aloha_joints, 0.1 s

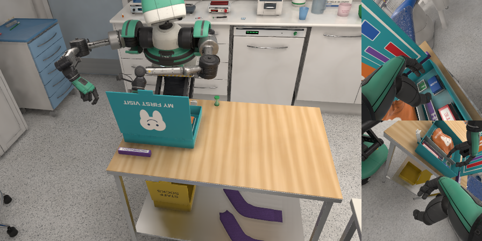R joints 95 68 -70 90 110 -90 -63, 516 -323 908, 0 -18 -98, 5 98 -18, 34, tips 15 23 124, 24 71 125, 7 72 126, -10 40 66, -21 39 60. L joints 99 15 -82 86 49 -81 67, 614 -49 888, 3 1 -100, -100 6 -3, 50, tips 14 -14 124, 24 -80 125, 6 -80 125, -10 -40 66, -21 -39 60. Torso joints 157. Base. Camera 1659 427 1739, -77 -19 -62, -19 98 -6
[1.734, 0.263, -1.433, 1.502, 0.860, -1.418, 1.175, 0.52, 0.014, -0.014, 0.124, 0.024, -0.080, 0.125, 0.006, -0.080, 0.125, -0.010, -0.040, 0.066, -0.021, -0.039, 0.060, 1.653, 1.179, -1.213, 1.569, 1.925, -1.570, -1.104, 0.35, 0.015, 0.023, 0.124, 0.024, 0.071, 0.125, 0.007, 0.072, 0.126, -0.010, 0.040, 0.066, -0.021, 0.039, 0.060, 0.157, 0.000, 0.000, 0.000]

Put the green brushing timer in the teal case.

[1.733, 0.296, -1.426, 1.541, 0.870, -1.413, 1.155, 0.53, 0.015, -0.015, 0.124, 0.024, -0.079, 0.125, 0.006, -0.079, 0.125, -0.010, -0.040, 0.065, -0.021, -0.039, 0.059, 1.654, 1.179, -1.213, 1.570, 1.924, -1.570, -1.102, 0.35, 0.015, 0.023, 0.124, 0.024, 0.072, 0.125, 0.007, 0.072, 0.126, -0.010, 0.040, 0.066, -0.021, 0.040, 0.059, 0.157, 0.000, 0.000, 0.000]
